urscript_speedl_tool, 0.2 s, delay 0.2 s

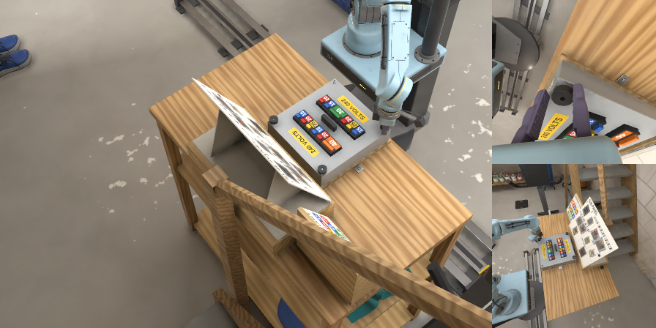R 315 1530 1081, -1 100 -1, -20 -1 -98, 36. Base. Camera 1613, -5 84 54, 100 6 0

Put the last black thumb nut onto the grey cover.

speedl(in_tool([-0.031, 0.003, -0.072, -0.04, -0.01, 0.13]), a=5)
rq_move(90)
set_base([0.000, 0.000, 0.00])
